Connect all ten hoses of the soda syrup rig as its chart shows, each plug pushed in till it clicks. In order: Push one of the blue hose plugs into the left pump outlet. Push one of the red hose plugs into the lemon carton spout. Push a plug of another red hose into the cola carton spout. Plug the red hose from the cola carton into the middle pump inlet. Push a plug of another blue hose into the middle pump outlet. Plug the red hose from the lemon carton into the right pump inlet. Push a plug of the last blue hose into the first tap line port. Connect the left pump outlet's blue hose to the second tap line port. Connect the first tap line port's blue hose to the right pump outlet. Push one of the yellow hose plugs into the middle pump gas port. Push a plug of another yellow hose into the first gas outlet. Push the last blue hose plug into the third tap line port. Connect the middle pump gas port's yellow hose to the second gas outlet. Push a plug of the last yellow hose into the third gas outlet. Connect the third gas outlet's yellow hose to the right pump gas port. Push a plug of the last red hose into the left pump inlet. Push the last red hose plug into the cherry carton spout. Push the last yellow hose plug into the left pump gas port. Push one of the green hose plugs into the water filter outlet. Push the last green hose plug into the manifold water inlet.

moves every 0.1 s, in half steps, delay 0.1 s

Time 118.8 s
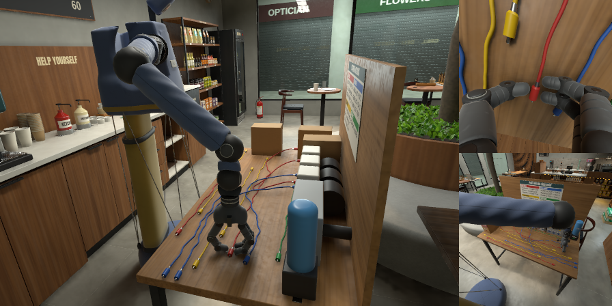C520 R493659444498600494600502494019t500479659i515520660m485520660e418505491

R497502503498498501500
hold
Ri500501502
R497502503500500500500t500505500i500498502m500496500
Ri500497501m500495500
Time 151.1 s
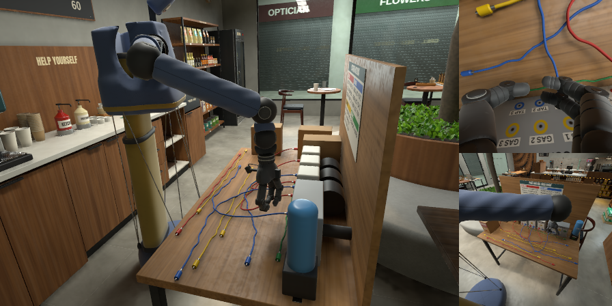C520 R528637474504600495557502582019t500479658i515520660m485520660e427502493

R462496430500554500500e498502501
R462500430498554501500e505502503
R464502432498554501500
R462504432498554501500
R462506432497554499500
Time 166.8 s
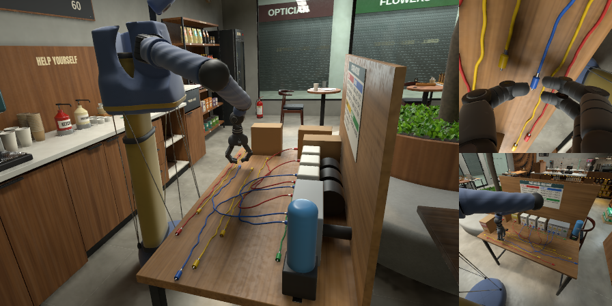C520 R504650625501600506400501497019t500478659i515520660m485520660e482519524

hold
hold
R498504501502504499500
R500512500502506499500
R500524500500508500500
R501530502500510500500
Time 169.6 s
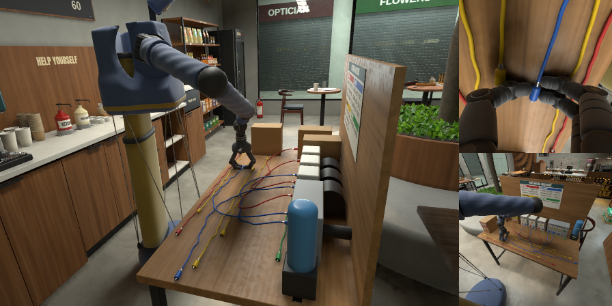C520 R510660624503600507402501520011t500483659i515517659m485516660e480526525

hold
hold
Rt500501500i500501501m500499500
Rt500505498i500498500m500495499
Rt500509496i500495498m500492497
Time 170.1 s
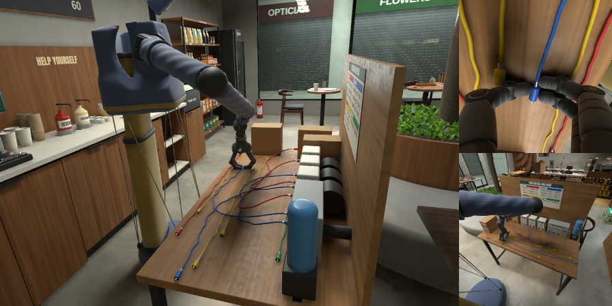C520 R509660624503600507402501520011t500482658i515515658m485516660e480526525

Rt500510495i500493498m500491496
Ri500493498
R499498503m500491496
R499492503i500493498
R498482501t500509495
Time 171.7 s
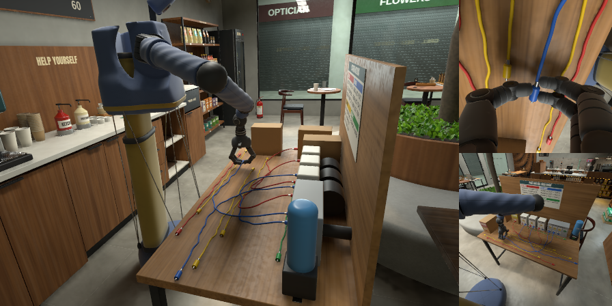C520 R510652624503600507402501520007t500484657i515514659m485514660e480521523

R499462503t500518489i500485493m500483491
R499452498498502501500t500519488i500485492
R502450487499506503500m500482490
R506458473501512502500i500485492e478466476
R510470451501520504500
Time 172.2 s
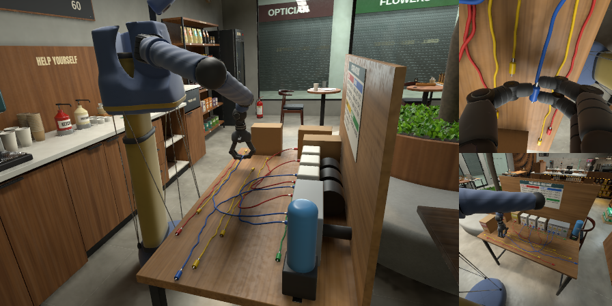C520 R510643622503600507402501522006t500485657i515513659m485513660e479516521

R514478431502526506500
R520482410502534508500
R524482394504540507500
R528484382506546506500
R528488374506550506500e414472451
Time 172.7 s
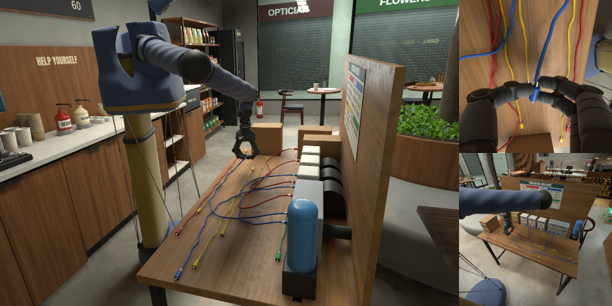C520 R515637603500600509412496546006t500485658i515513659m485513660e465509510

R529492372506550506500
R531494371506550506500
R531496371508550506500
R530496369508550504500
R527498370509548501500
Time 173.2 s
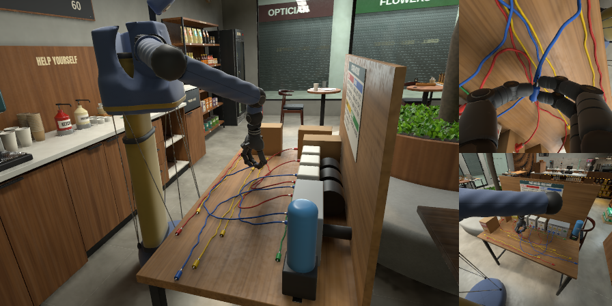C520 R524636569499599516441486580006t500485658i515513659m485513660e444505499

R527498372509548501500e451492484
R527502372508550500500e460492487
R530506373508550500500e468496491
R525512379508546500500e477506494
R524514390508542498500e489506497
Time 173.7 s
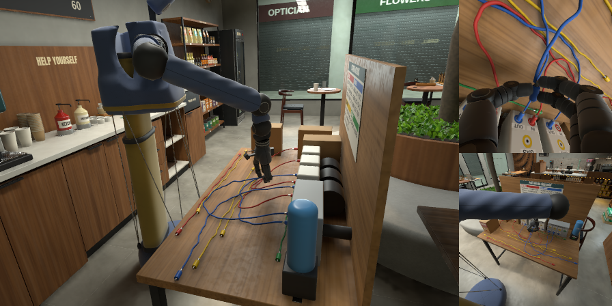C520 R532637535506597524482477596006t500485658i515513659m485513660e432503494

R521516407505536496500
R524518428503530497500
R531526453501520497500
R542536472501512497500
R545540490
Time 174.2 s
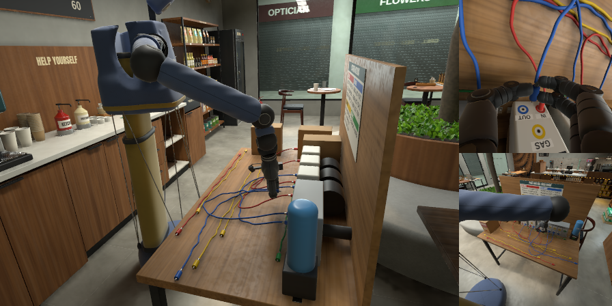C520 R540642512514595527510471595006t500485658i515513659m485513660e431505495

R540538500
R530526503
R516514503
R503502503
R499498503
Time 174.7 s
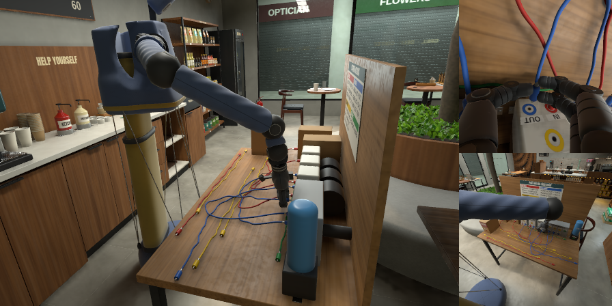C520 R549651511515595527512471595006t500485658i515513659m485513660e441510499

hold
hold
hold
R503496501
R506496498500502500500
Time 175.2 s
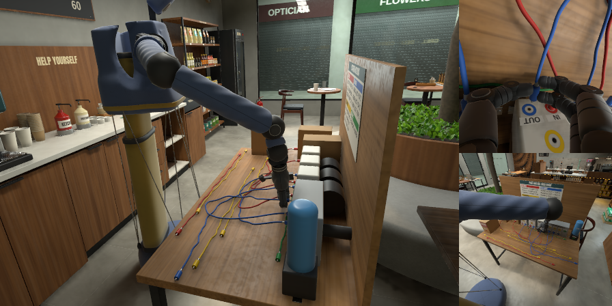C520 R549652511516595527512471595006t500485658i515513659m485513660e442511499

R511496496
R515496495501502502500
R516496497
R515496495
R513496496
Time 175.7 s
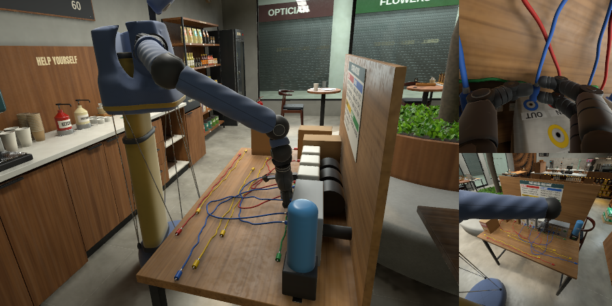C520 R553652510515595527513471595006t500485658i515513659m485513660e445512500

R514494498
R516494497
R520494496
R522496495
R522496495
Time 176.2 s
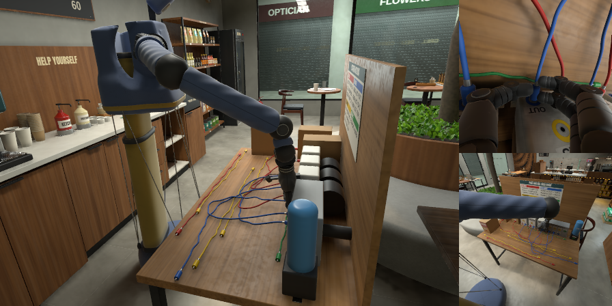C520 R555652508515595527514471595005t500485658i515513659m485513660e448513502

hold
hold
hold
R511494501t500517489i500487492m500484491
R509494501t500506495i500496497m500494496
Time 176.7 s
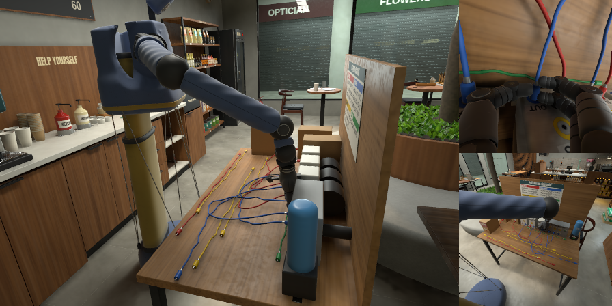C520 R556652508516595527514471595005t500485658i515513659m485513660e449513502

R505494503t500494501i500507500m500506499
R501494504t500490502i500510501m500510500
Rt500489503i500511501m500511501
Rt500493501i500507501m500510502
Ri500502500m500507501
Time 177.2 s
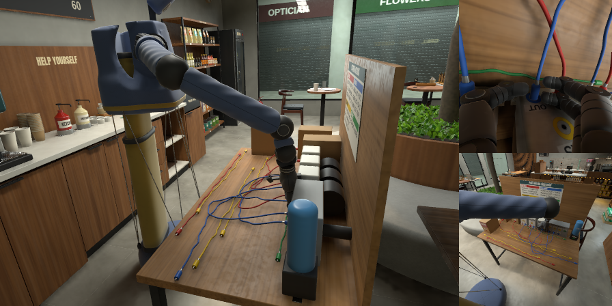C520 R557652508516595527514471595024t500476660i515523660m485522659e448513502

Rm500505501
Rt500501500
Rt500501500m500501500
Rt500504500i500496500m500497500
R496488501m500495500
R493480498i500497500m500495500
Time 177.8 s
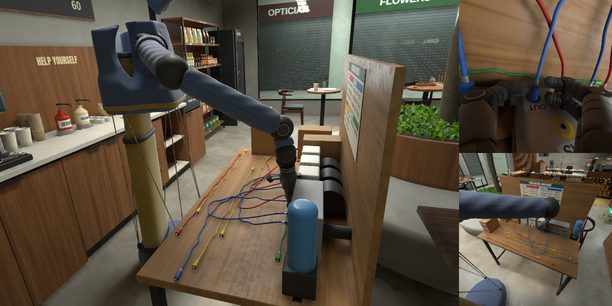C520 R557651508516595527514471595027t500476659i515523660m485527660e448513502

R482466497t500498500i500499500m500498500e498482494
R470456499t500502498i500497499m500497499e484474488
R454448502t500501500i500499500m500497500e459476481
R440448508500498500500t500503498i500497499m500496498
R442458522501492502500t500499500i500501500m500499500
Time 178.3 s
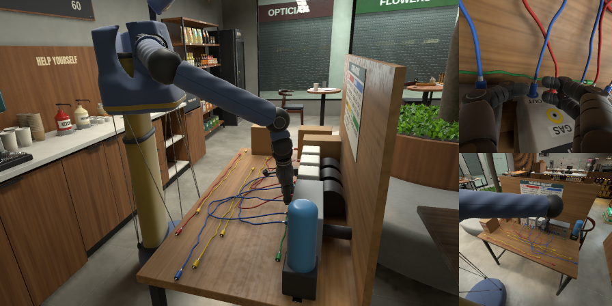C520 R551643507516595527513471595019t500478658i515519660m485521660e441507498

R455468537499484503500t500500501
R471480561497476503500t500499501
R481488579494468502500
R483492602492460502500
R481494615492452500500e539500511
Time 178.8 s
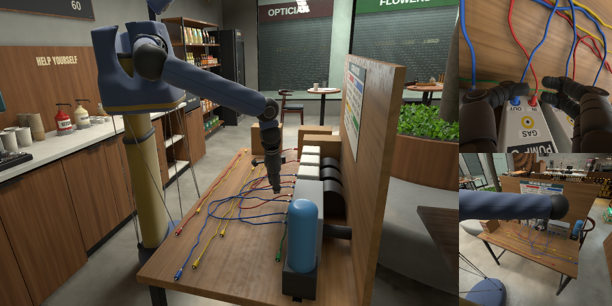C520 R541636519511596526498474597019t500478659i515520660m485520660e433503495

R479494626492448500500e548498514
R478492632489446499500
R477494635489444499500
R475496636491444499500
R477498633491444497500
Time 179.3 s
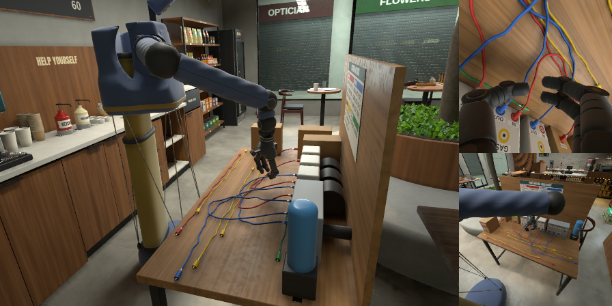C520 R535636550501598519454483587019t500478659i515520660m485520660e443503498

R477498633490444495500e568508531
R477500635492444494500e574508536
R477500635494446494500e578508541
R475506629494448494500
R477508620496450493500
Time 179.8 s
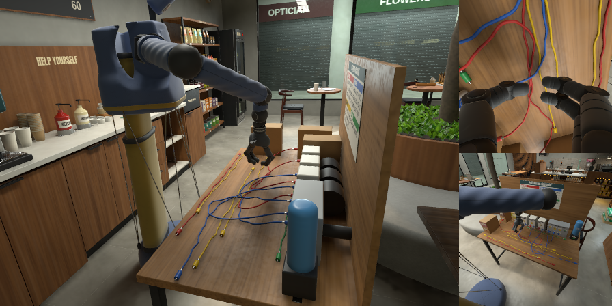C520 R529637585499599511417493555019t500478659i515520660m485520660e461505507

R479514607496456493500
R484512589498464492500e554516540
R486514569498472494500
R488520550499480496500
R492532530499488498500
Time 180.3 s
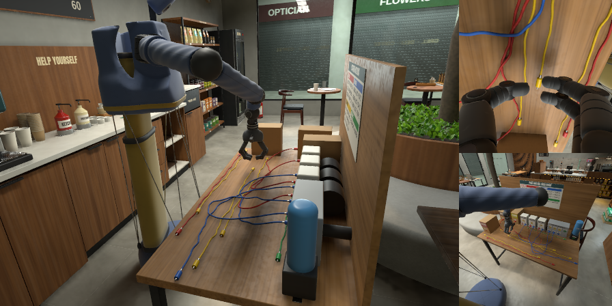C520 R524640610502600506402500522019t500478659i515520660m485520660e477509518

R496540514
R497534505502498499500
R497522503
R499508503
R499500503
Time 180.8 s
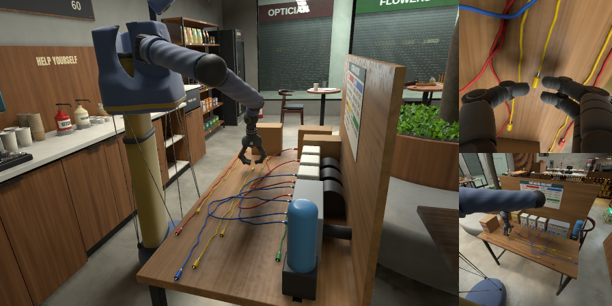C520 R523649614502600507401501516019t500478659i515520660m485520660e480515521

hold
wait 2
R499504503
R497514503
R496526501497502499500
R496536501497504499500
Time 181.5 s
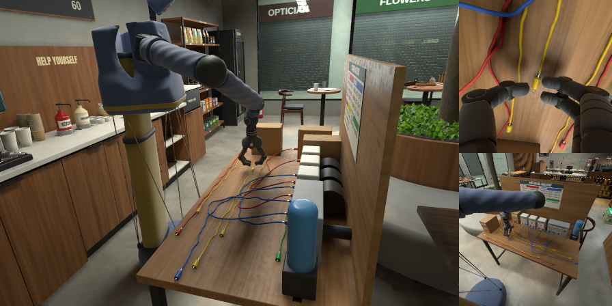C520 R523651614502600507401501516019t500478659i515520660m485520660e480516522

R496536501
R496530501e501512504
R496522501
R499514503
R499506503
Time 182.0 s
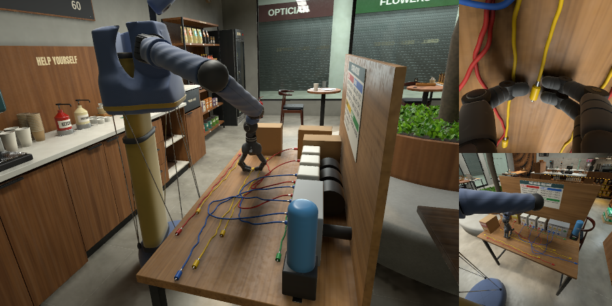C520 R523660614502600506402501517019t500478659i515520660m485520660e481520524

Ri500501501
Ri500501502
hold
Rt500504500i500498502m500496500
Rt500505500i500497501m500495500
hold
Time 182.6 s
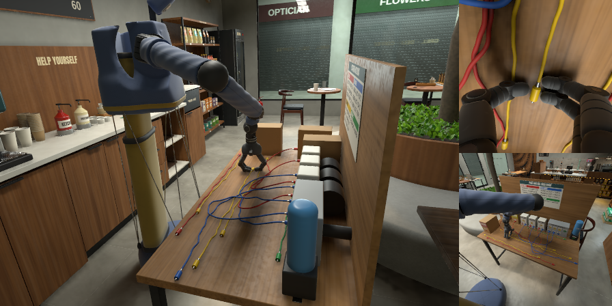C520 R523660614503600506402502518017t500479658i515519659m485519660e481520524

Rt500504500i500496501m500495500
Rt500504500m500495500
Rt500501500i500497501m500495500
Rt500499500i500496501m500501500
hold
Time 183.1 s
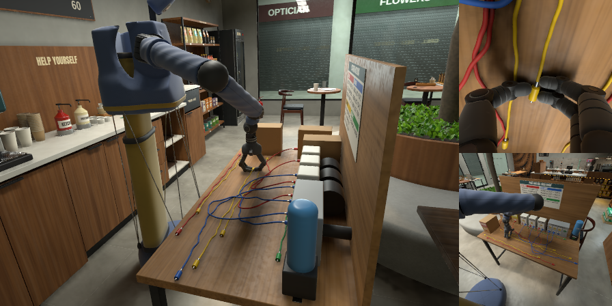C520 R523660614503600506402502518010t500482659i515515659m485513661e481520524

Ri500501501m500499499
Rt500505498i500499499m500495498
Rt500509496i500496498m500491496
Rt500511494i500493497m500490495
hold
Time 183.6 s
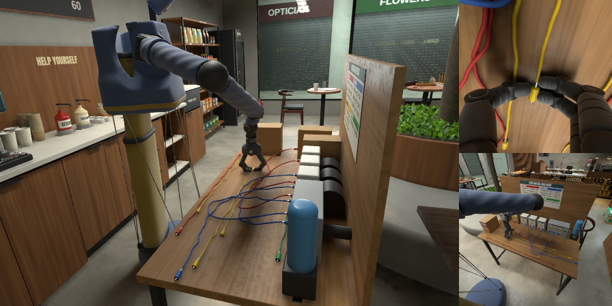C520 R523660614503600506402502518009t500482658i515514658m485513660e481520524

R496498501t500510495
R499492503
R499480503m500491496
R499470503i500493497
R499464503
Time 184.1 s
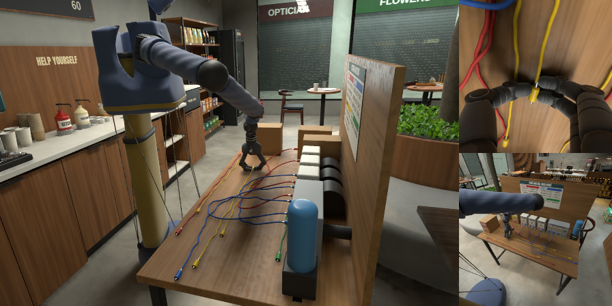C520 R523658614503600506402502517007t500483657i515514659m485513660e481520523

R499466503
R499472503
R499482503
hold
hold
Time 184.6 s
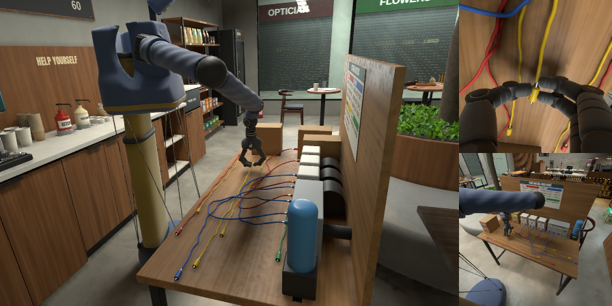C520 R523652614503600506402502518007t500484657i515514659m485513661e480517522

hold
hold
hold
R496498501
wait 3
R497490503t500515492i500488494m500485492
R497480503t500518489i500485492m500482490
R499462503t500518489
